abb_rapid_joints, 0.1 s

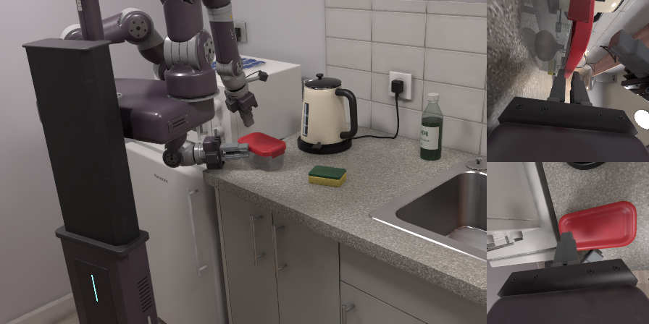R joints -13 -4 80 91 9 -13 -153, 397 -123 135, 43 6 -90, -35 -91 -23, 0. L joints -36 78 57 57 -30 -103 -99, 333 -144 65, 42 -91 5, -7 3 100, 15. Torso joints 917. Camera -1021 -1064 696, 76 52 -38, 54 -84 -8
T_ROB_R: MoveAbsJ [-12.5,-3.6,79.8,91.1,9.2,-13.2,-153.5], vmax, fine, tool0;
T_ROB_R: g_MoveTo 0.0;
T_ROB_L: MoveAbsJ [-35.9,78.3,57.0,56.6,-30.2,-103.4,-99.1], vmax, fine, tool0;
T_ROB_L: g_MoveTo 15.0;
Set_torso [917.5];

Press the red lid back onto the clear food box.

T_ROB_L: MoveAbsJ [-35.8,79.1,56.4,55.8,-30.3,-102.9,-98.9], vmax, fine, tool0;
T_ROB_L: g_MoveTo 11.1;
